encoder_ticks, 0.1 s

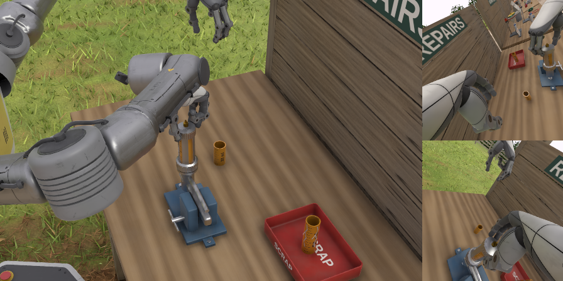R joints 109 45 -88 101 -82 46 -156, 531 83 239, 1 0 -100, 54 84 0, 46, tips 14 20 134, 25 82 136, 7 82 136, -11 43 71. L joints 56 94 -30 121 101 -70 17, 560 370 311, 0 0 -100, -87 50 0, 48, tips 13 -19 134, 25 -83 136, 7 -83 135, -11 -43 71. Torso joints 593. Base. Camera 639 -883 1036, -4 76 -65, 100 6 0
3286,2559,1045,3194,1115,2568,275,46,14,20,134,25,82,136,7,82,136,-11,43,71,2691,3121,1711,3421,3196,1256,2245,48,13,-19,134,25,-83,136,7,-83,135,-11,-43,71,593,0,0,2048

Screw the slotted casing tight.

3288,2558,1043,3195,1111,2568,285,42,14,23,134,25,78,136,7,78,136,-11,44,70,2691,3121,1711,3421,3196,1256,2245,48,13,-19,134,26,-82,136,7,-83,135,-11,-43,71,593,0,0,2048
